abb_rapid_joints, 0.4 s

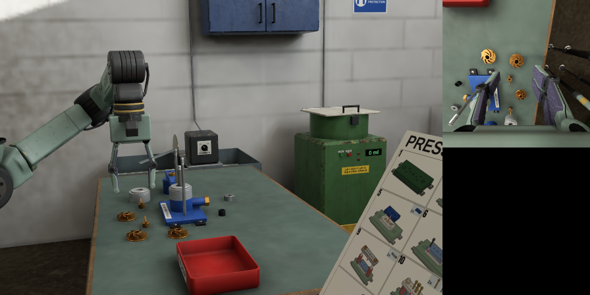R joints -40 115 64 111 57 103 8, 580 -154 127, 0 0 -100, -100 -4 0, 62. Torso joints 550. Base. Camera 582 -1113 370, 19 96 -18, 98 -20 -3
MoveAbsJ [-40.1,114.6,63.9,110.6,57.0,103.1,7.7], vmax, fine, tool0;
g_MoveTo 62.5;
Set_torso [550.0];
Set_base [0.0,0.0,0.0];

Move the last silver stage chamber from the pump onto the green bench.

MoveAbsJ [-42.5,116.4,60.3,99.1,56.8,111.6,17.6], vmax, fine, tool0;
g_MoveTo 74.3;
Set_base [-0.1,-0.1,0.0];
